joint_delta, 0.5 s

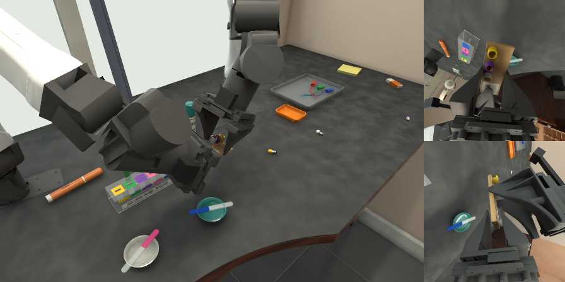R joints 37 9 115 14 47 53, 290 51 130, -2 84 -55, -1 55 84, 23. L joints 33 -5 114 51 63 -26, 275 93 111, 2 -55 -84, 90 38 -23, 43. Camera 623 -146 447, -66 43 -61, 54 84 0

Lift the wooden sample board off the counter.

R500500500499499500477 L501501497503500498517
